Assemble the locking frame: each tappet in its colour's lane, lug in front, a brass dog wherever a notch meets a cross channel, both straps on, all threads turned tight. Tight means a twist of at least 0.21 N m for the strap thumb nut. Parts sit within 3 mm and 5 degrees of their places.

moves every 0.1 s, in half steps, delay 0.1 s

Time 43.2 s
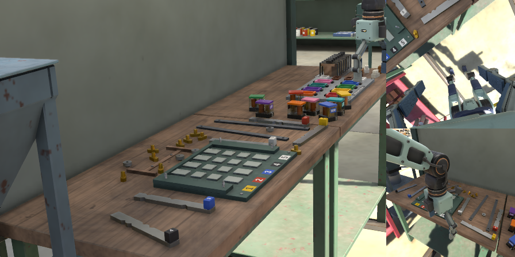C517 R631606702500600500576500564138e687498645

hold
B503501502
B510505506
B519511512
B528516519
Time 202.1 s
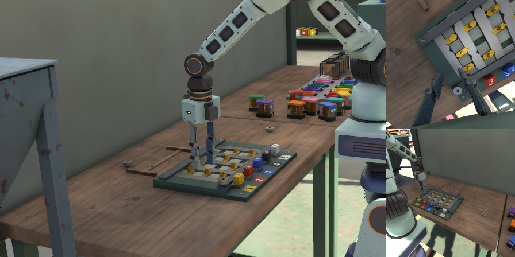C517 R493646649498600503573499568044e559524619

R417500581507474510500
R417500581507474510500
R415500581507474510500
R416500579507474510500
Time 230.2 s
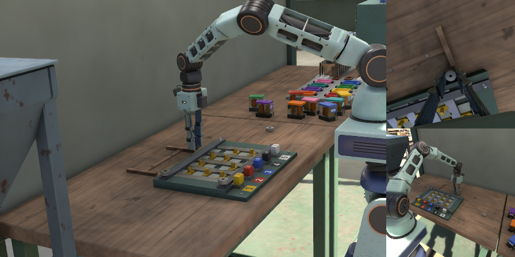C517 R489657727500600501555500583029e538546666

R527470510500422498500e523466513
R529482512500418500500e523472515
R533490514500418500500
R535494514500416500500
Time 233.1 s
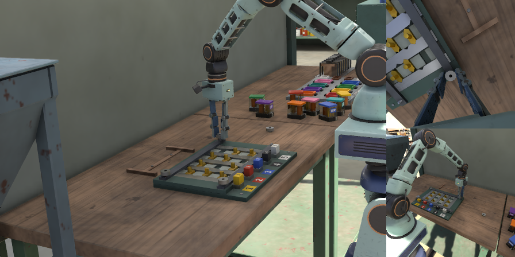C517 R511653736500600500438500579029e552531678

R500506500500616500500e474522471
R500506500500614500500
R500506498500616498500
R498506498500616498500
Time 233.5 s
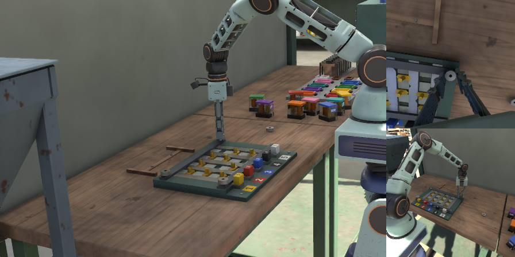C517 R511653736500600500521500598029e547535672

R498506498500608498500e475524475
R500500498500566500500
R500496498500524500500
R500494498
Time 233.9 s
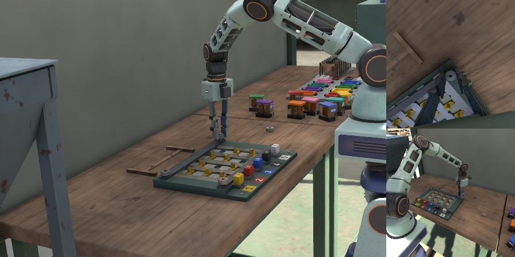C517 R511653736500600500580500561029e543538668

hold
hold
R500498500
hold
hold
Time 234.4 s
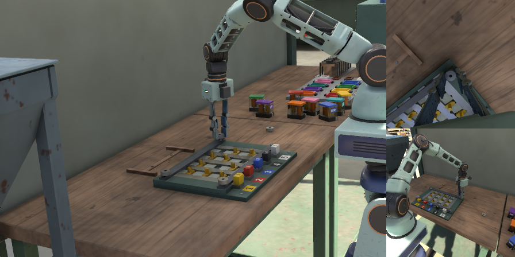C517 R511653736500600500581500559029e543538667

hold
R500500500
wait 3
R500500500500500500510
R500500500500500500503
R498500498
R494506494502500500500
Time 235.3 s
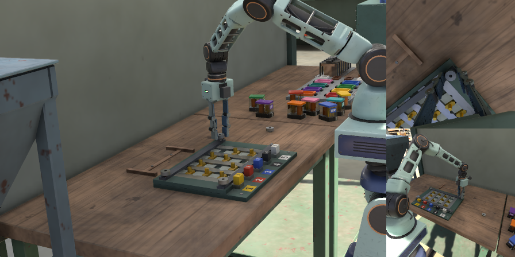C517 R511653736500600500581500559034e543538668

R491510488
R505508478
R518506471
R521502483
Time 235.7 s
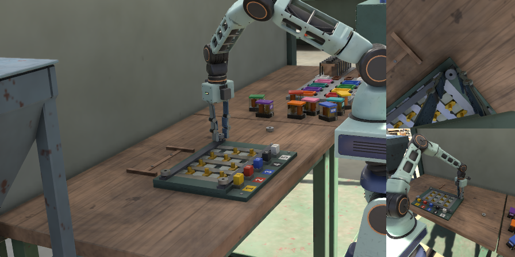C517 R512654734500600501581499559032e543538666

R514500503
R502500526
R486500535
R476500541
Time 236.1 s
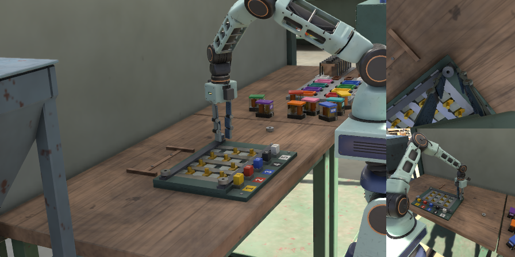C517 R512654735500600500580500559033e544538668

R476500537
R479500517
R486500497
R501500476
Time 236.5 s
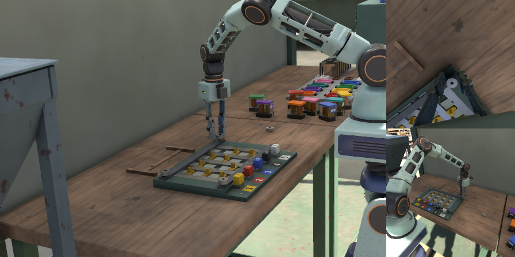C517 R508655740500600500581500559032e542541671

R514500465
R524500459e506478468
R524500465
R521500483
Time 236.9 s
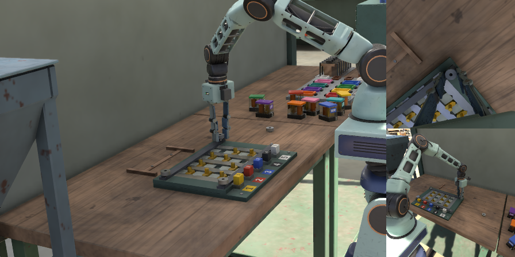C517 R512655734500600501581499559033e543538666

R514500505
R502500526
R486500535
R476500541
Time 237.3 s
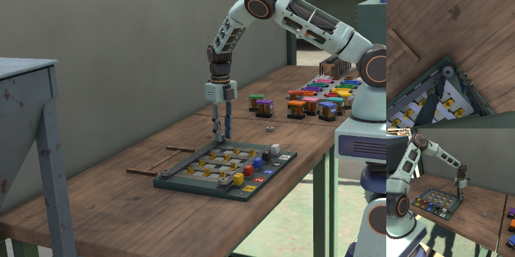C517 R513655735500600500580500559033e544537666

R476500537
R479500517
R486498497
R498500474
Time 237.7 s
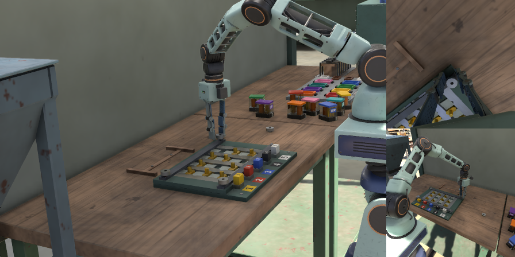C517 R508655740500600500581500559032e542542671

R514500465
R524500459
R524500463
R521500483
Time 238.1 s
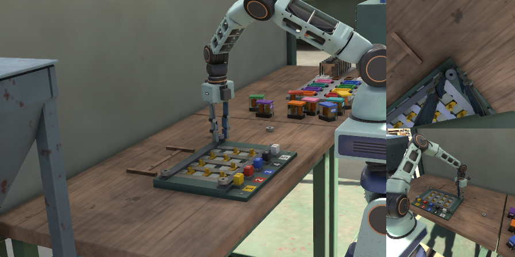C517 R512655734500600501581499559033e543538666

R514500503e500498500
R502500526
R486500535
R476500541
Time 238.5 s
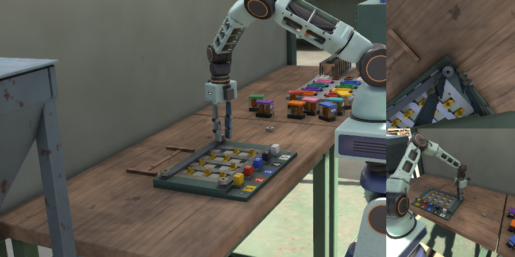C517 R513654734500600500580500559033e544537666

R474500538
R479500519
R486500497
R500500474
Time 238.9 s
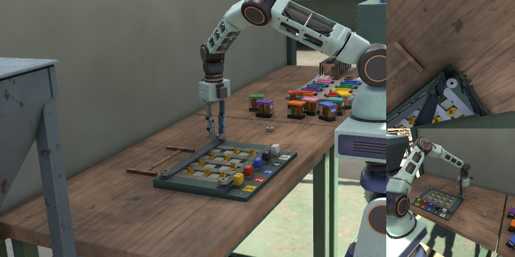C517 R508655740500600500581500559032e542542671

R514498463
R524500459
R524500465
R521500483
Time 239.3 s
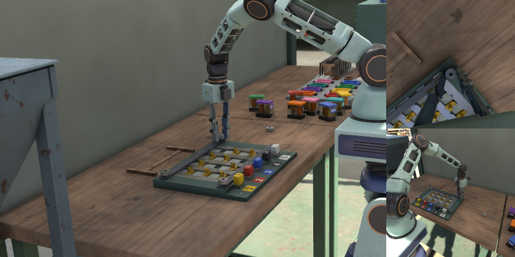C517 R512655734500600501581499559033e543538666

R514500505
R502500526
R486500535e489524521
R476500541e487530521
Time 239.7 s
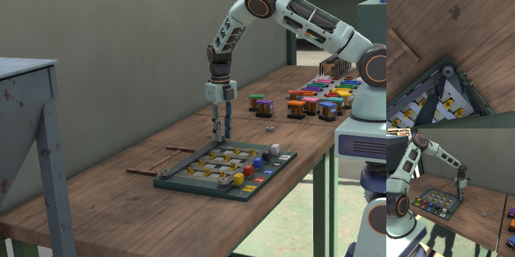C517 R513654734500600500580500559033e544536667

R474500538e489528519
R479500519
R486500497
R498500474
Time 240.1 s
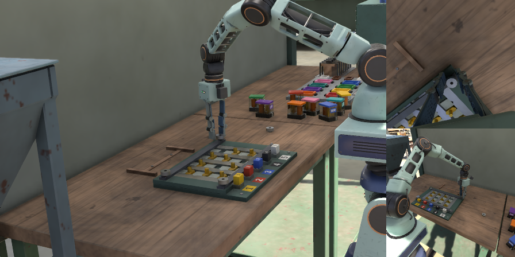C517 R508655739500600500581500559032e542542670

R512498463
R524500459
R526500462
R521500481
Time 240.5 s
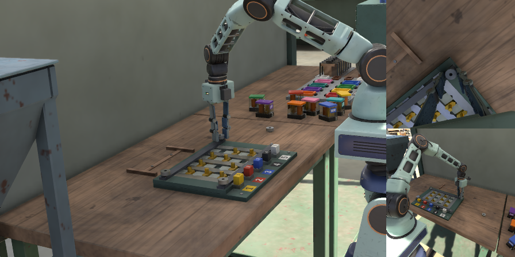C517 R512655734500600501581499559033e543538666

R512500505
R502500528
R488500537
R478500541
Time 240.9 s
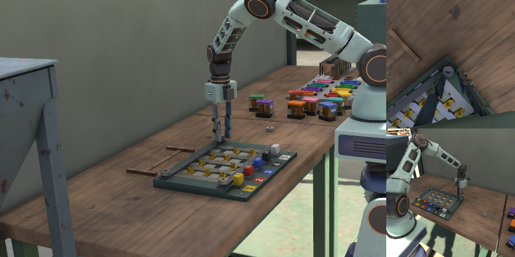C517 R513654735500600500580500559033e544537666

R474500536
R479500519
R486500497
R501500476
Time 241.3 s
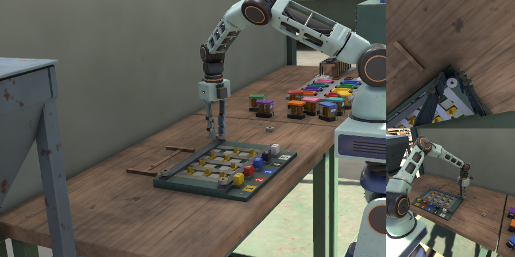C517 R508655740500600500581500559032e542541671

R514498465e502482468
R524500459
R524500465
R521500481
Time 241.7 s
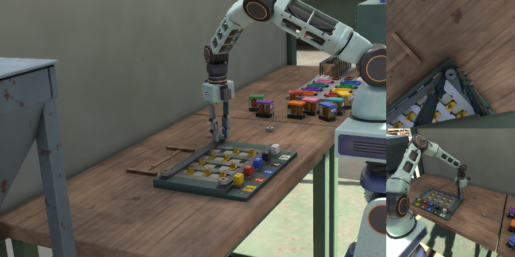C517 R513655733500600501581499559032e543537665

R514500503
R502500526
R486500537
R477500543
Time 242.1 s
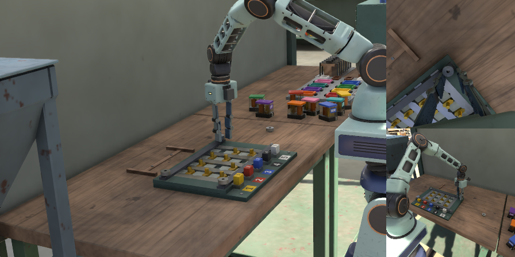C517 R513655734500600500580500559033e544537666

R476500537
R481500519
R486498497
R498500474
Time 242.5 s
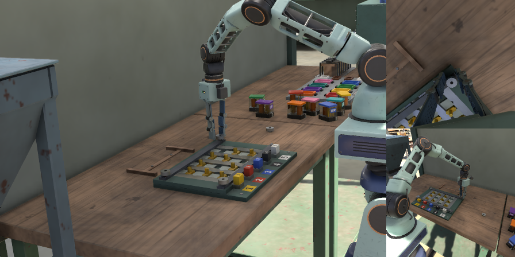C517 R508655740500600500581500559032e542542671

R510500467
R515500477
R510500493
R504500500
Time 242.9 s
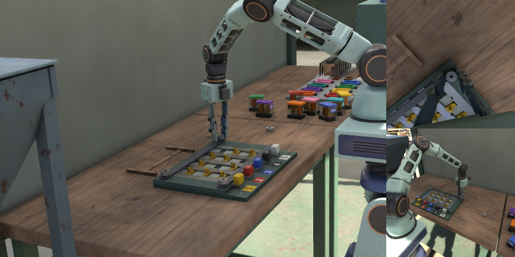C517 R511654736500600501581499559032e543539667

hold
hold
hold
R494500496
R491500490
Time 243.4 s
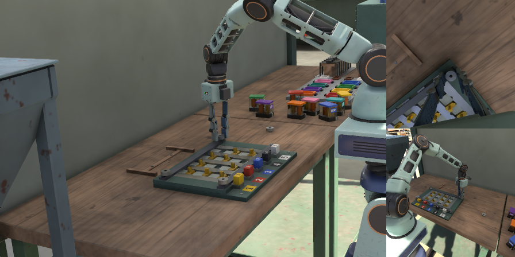C517 R511654736500600501581499559033e543539668

R503500480
R518500471e505484478
R521500479
R514500501
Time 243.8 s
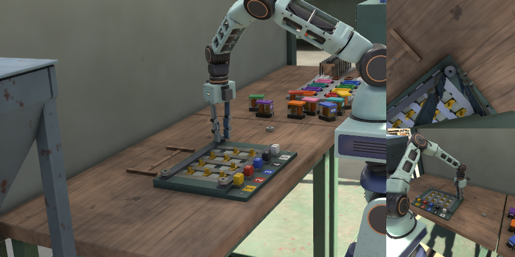C517 R513655732500600501581499559032e543537665

R502500526
R488500535
R478500541
R476500537
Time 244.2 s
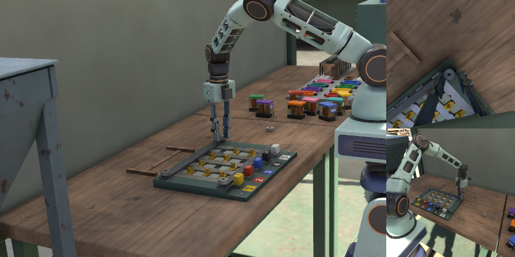C517 R511654737500600500580500559033e543540669

R481500519
R486500499
R497500476
R510500465
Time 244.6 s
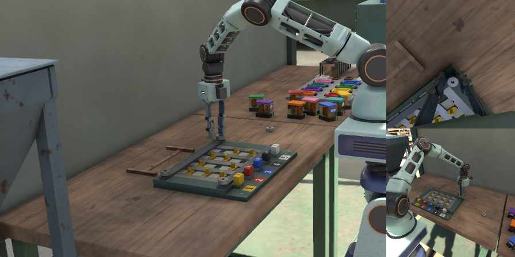C517 R508655739500600500581500559032e542542670

R524500459
R526498460
R521500479
R514500501
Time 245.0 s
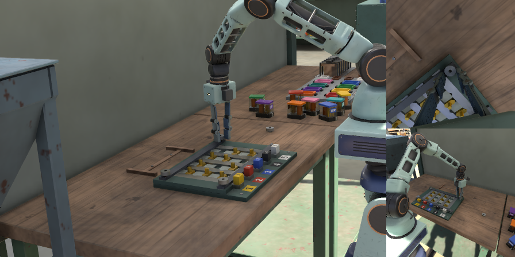C517 R513655732500600501581499559032e544536665

R503500524
R488500535e491522521
R478500541e487530521
R474498538
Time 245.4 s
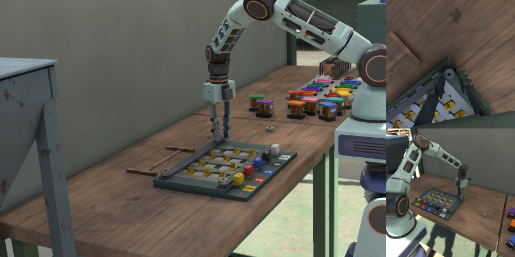C517 R512655736500600500580500560033e543538668

R479500521
R484500499
R497500476
R512498465
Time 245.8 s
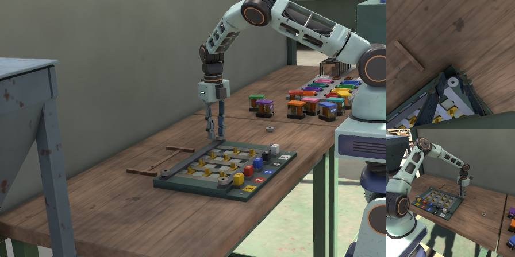C517 R508655739500600501581499559032e542542670

R524500459
R526500460
R521500479
R514500503
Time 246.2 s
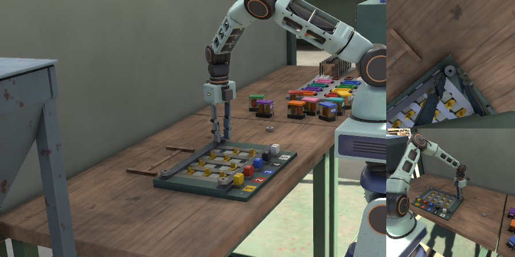C517 R513655732500600501581499559032e544536665

R503500524
R488500535
R476500541
R476500537
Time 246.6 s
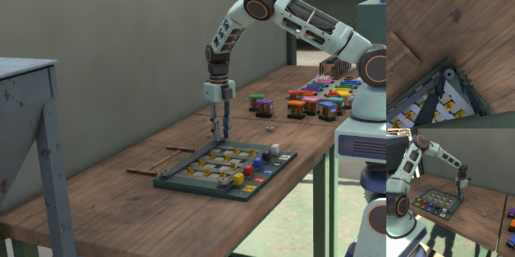C517 R511655737500600500580500559033e543539669

R479500521
R486498499
R499500476e497494476
R512500465
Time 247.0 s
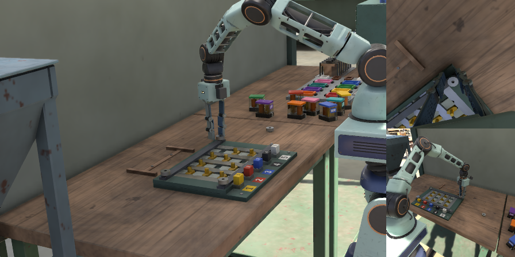C517 R508654739500600500581499559032e542541671

R522500459
R526500462
R521500479
R514500501
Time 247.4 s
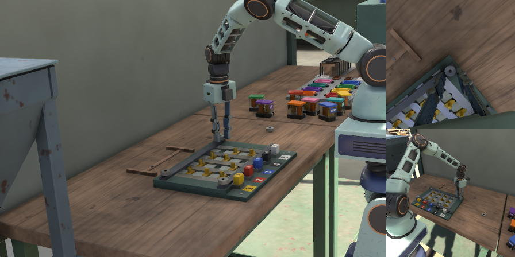C517 R513654732500600501581499559032e544537665

R503502524
R490502533
R484500527
R487500511
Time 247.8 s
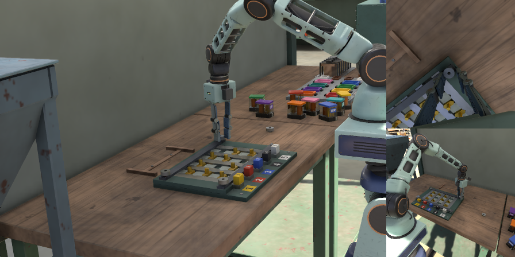C517 R512655735500600500580500559033e544538667

hold
R498498498
hold
R500500500500500500468
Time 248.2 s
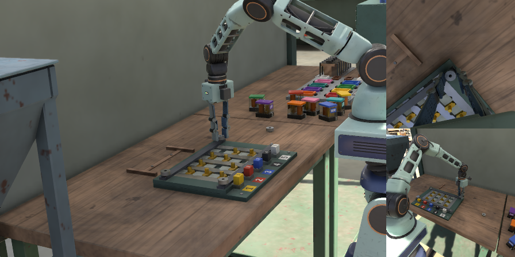C517 R511654736500600501581500559032e543539668

hold
hold
hold
hold
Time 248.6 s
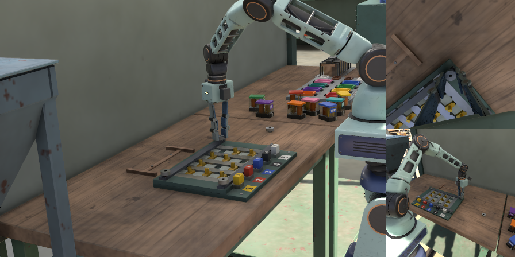C517 R511654736500600500581500559028e543539668

hold
R500500500500512500500
R500500500500524500500
R500500500500536500500
R500500500500546500500e487514485
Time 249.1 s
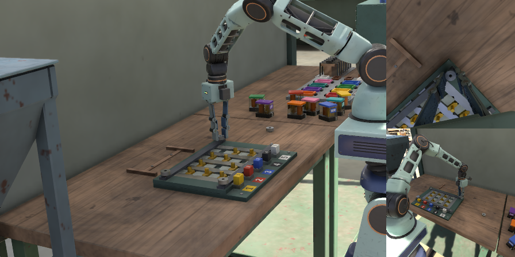C517 R511654736500600500586500551027e543539667

R500500500500550500500
R500500500500492500500
hold
hold
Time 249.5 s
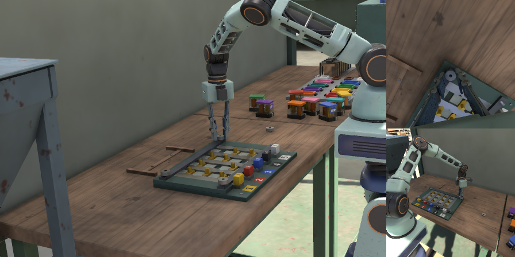C517 R511654736500600500594500535027e541540666

hold
hold
R500500500500508500500
R500500500500516500500
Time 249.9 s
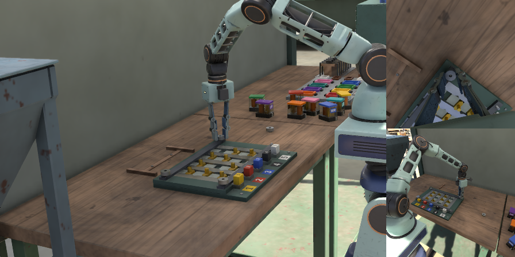C517 R511654736500600500592500539027e542540666

R500500500500514500500
hold
hold
R500500500500502500510
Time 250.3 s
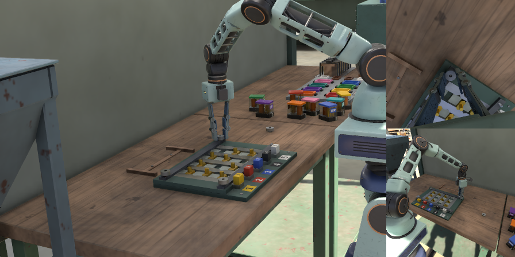C517 R511654736500600500594500533027e541540666

R500500500500502500506
hold
hold
hold
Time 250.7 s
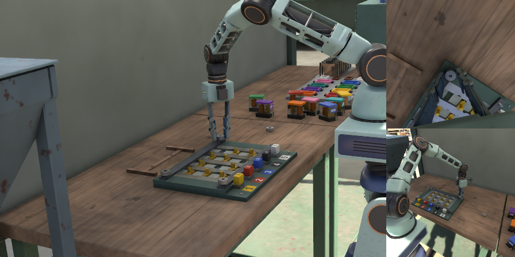C517 R511654736500600500595500532033e541541666

hold
R502482502
R506466506500498500500
R530462526500488500500
R555468549500474500511
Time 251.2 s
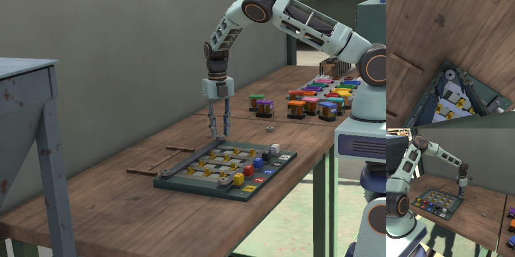C517 R512651737500600500595500533033e543538666

R574480568500460500500
R582494573500450500500
R585500575500444500500e534492564
R587500577500444500500
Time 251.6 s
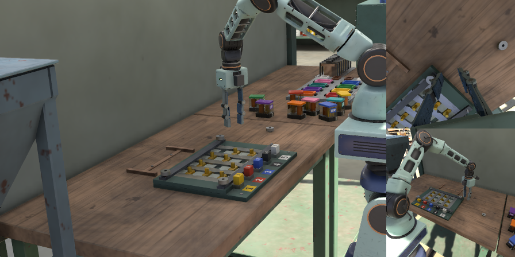C517 R527646750500600500582500558044e550533676

R585498577500444500500
R585500577502444500500
R582506573502444500500
R576512568500448500500e536514560
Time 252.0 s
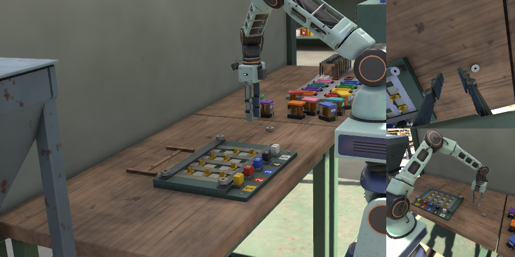C517 R546646767500600500550500587044e559532691

R557528551500460500500e523522549
R536542532502472500500
R519542515502484500500
R508530506
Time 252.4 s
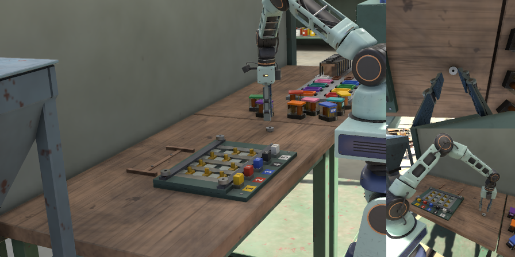C517 R559652778500600500520500598044e565537703

R500516500
hold
R500500500
hold
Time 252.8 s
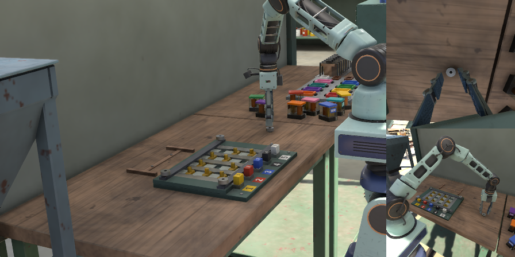C517 R560656779500600500518500598044e565538705

R500500500500498500500
R500504500500494498500
R500510502500492498500
R500520500500494500500
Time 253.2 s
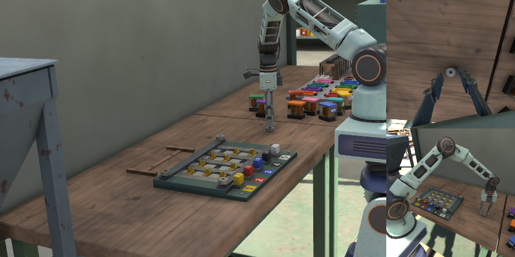C517 R560657779501600500515499599044e565539705

R502526500500498500493
R500526500
R498522500
hold
